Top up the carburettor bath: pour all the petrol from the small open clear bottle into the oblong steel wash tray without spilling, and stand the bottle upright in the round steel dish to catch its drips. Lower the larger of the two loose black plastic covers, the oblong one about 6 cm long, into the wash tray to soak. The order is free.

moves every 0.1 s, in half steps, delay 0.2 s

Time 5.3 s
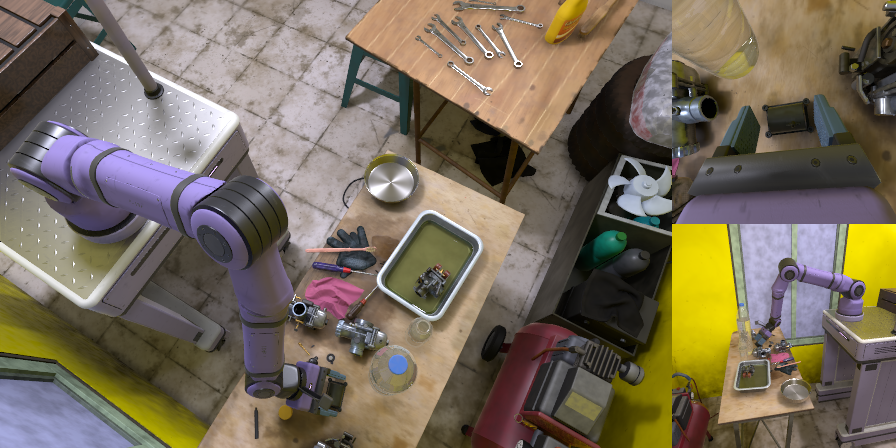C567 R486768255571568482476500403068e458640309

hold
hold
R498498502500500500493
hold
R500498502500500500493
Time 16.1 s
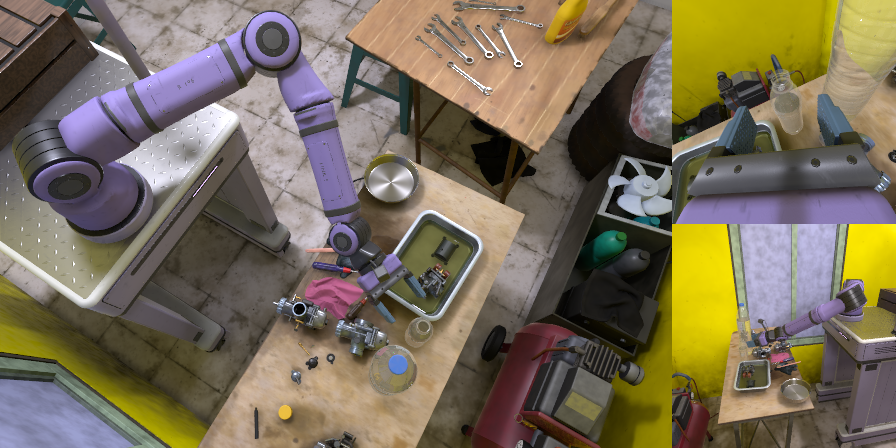C567 R525736297560531426423499437076e459661412

R512534482
R518544476
R523544470500500498500e519546466
R525536468
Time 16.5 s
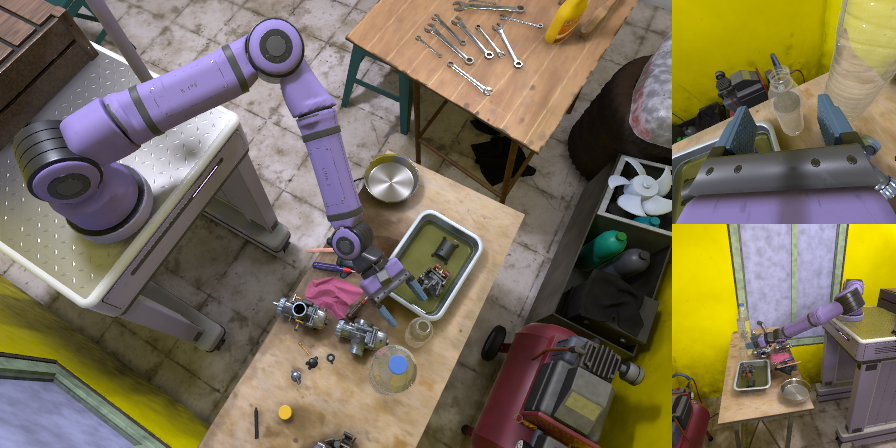C567 R528742294560531426422499437076e461669409

R525530468
R524522470
R520514474
R512508480
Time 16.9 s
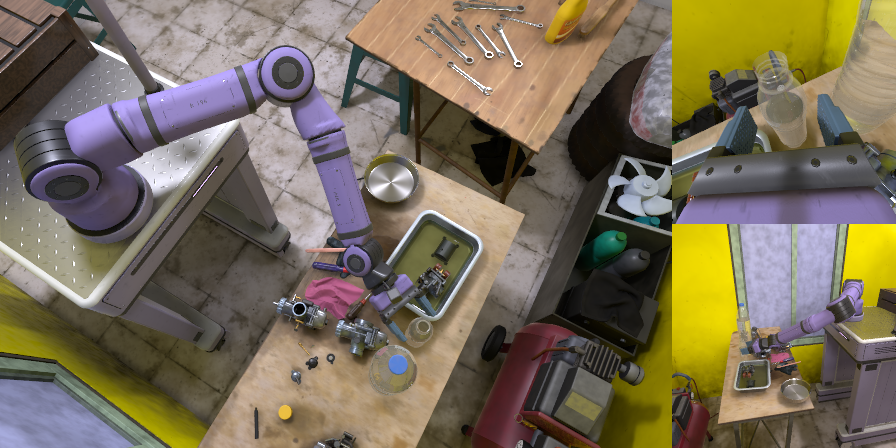C567 R534750288560531426422500437076e465677401

R506502490
hold
hold
R498498500500500500497
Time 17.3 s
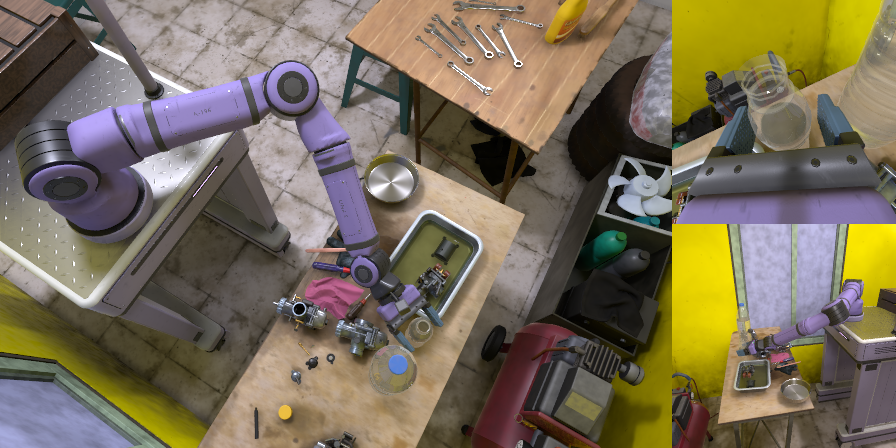C567 R537752284560531426422500437076e466679398

hold
R498498500500500500497
hold
R498496502500500500497
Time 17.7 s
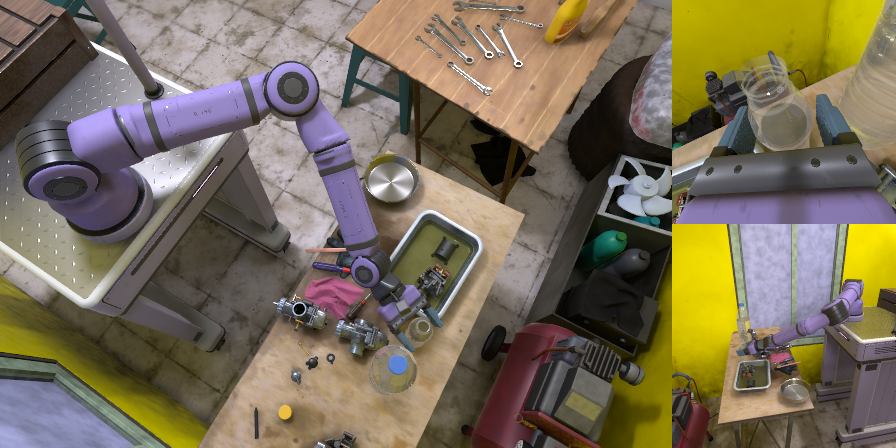C567 R536752284560531426422500437070e466679398

hold
R498498500500500500497
hold
R498498500500500500497
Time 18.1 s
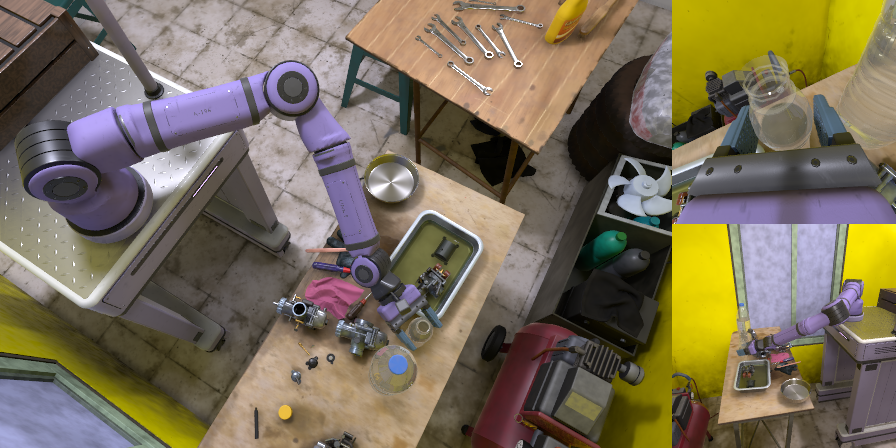C567 R536752284560531426422500437067e466679399

hold
R498496500500500500497
hold
R498498500500500500497
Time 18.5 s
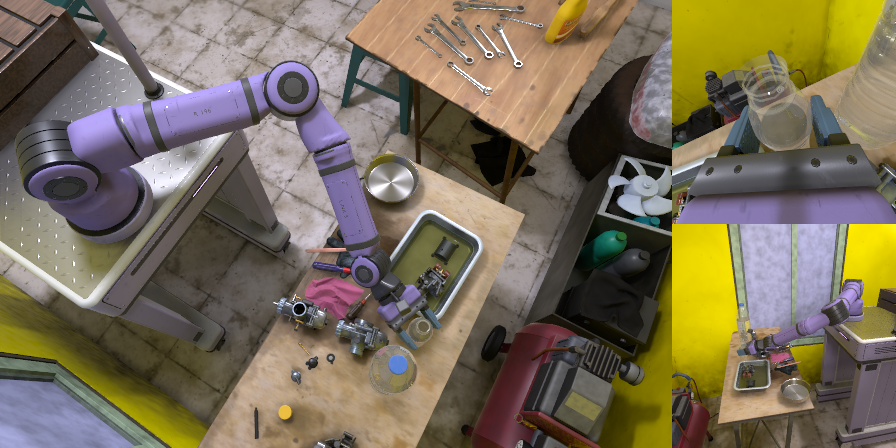C567 R536752284560531426422500437058e466679398

hold
R498498500500500500497
hold
R498496500500500498497
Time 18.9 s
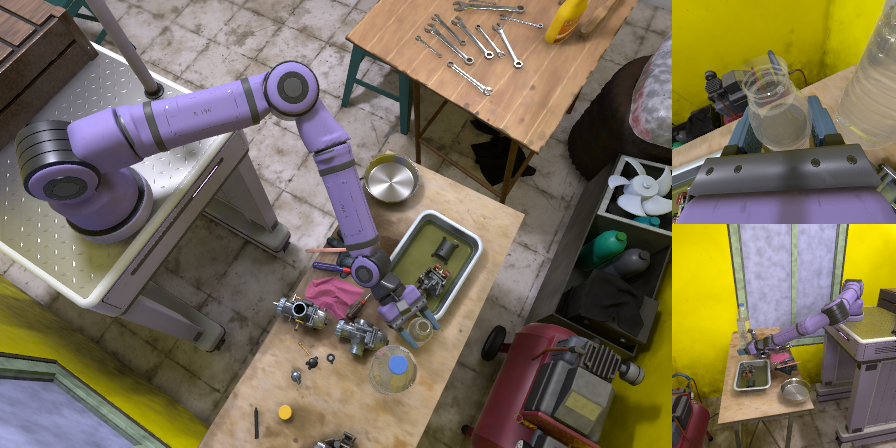C567 R536752284560531426422500437052e466679398

hold
R498496502500500500497
hold
R498498500500500500497
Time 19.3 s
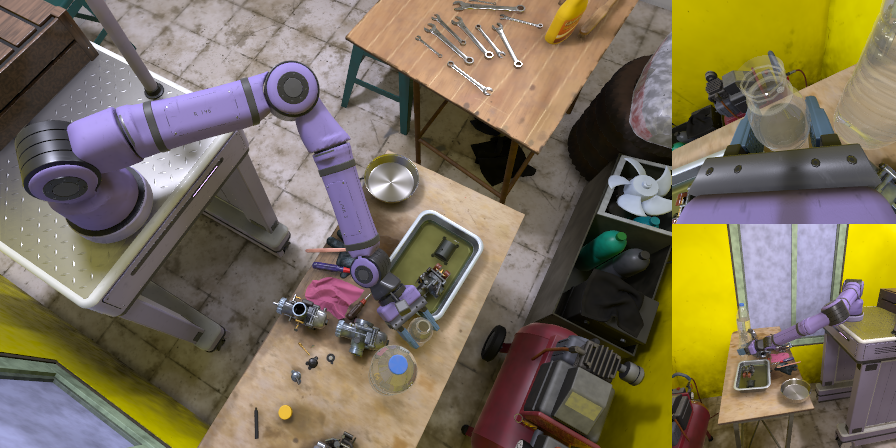C567 R536752284560531426422500437050e466679398

hold
hold
R498498500500500500497
hold
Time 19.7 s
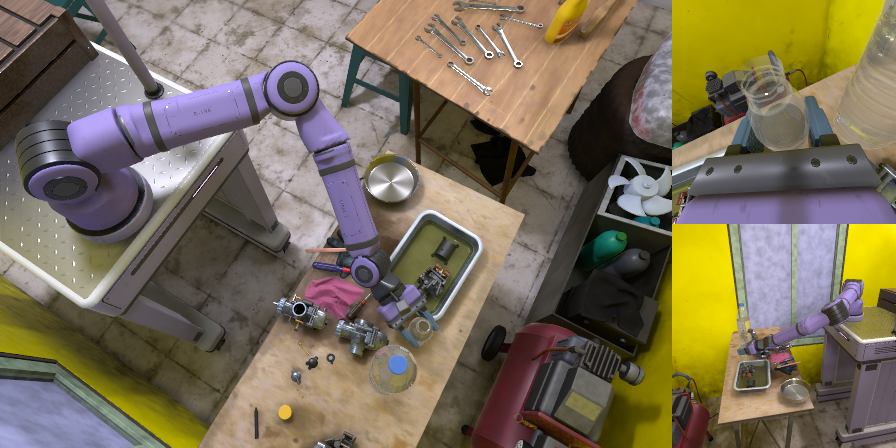C567 R536752284560531426422500437049e466679398

R498492500
R498484500
R498468500
R498452500
